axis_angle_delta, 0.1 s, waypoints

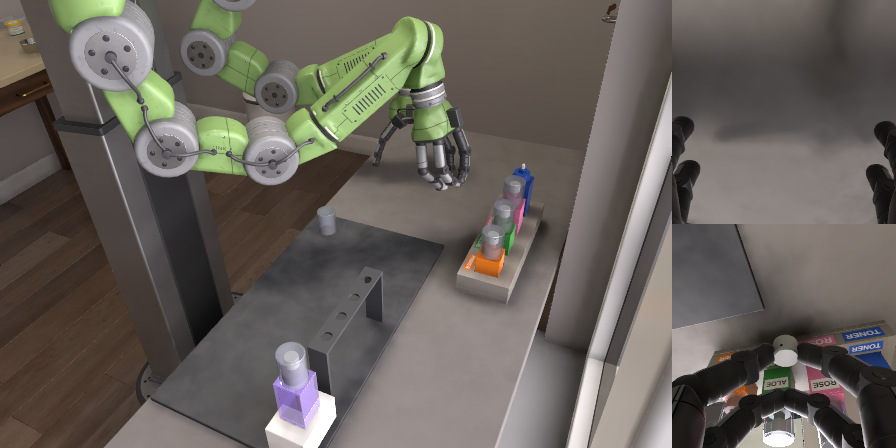R 554 27 886, 31 -13 -94, 35 94 -1, 12, tips 18 -12 146, 18 16 146, -18 5 143, -18 -5 143. L 430 228 801, 3 -17 -99, 99 16 0, 126, tips 18 74 147, 18 -74 147, -18 -74 147, -18 74 147. Base. Camera 687 -863 1453, -31 74 -59, 94 34 -6

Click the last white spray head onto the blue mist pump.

right position: 11.5 6.2 4.1; rotation: 0.01 -0.13 0.99 4.8; gripper: 0.0; thumb: 0.0 2.1 -1.0; index: 0.0 -3.2 -1.7; middle: 0.0 -2.2 -1.3; ring: 0.0 2.2 -1.3
left position: 0.0 0.0 0.0; rotation: -0.77 0.38 0.51 0.3
base: 0.0 0.0 0.0
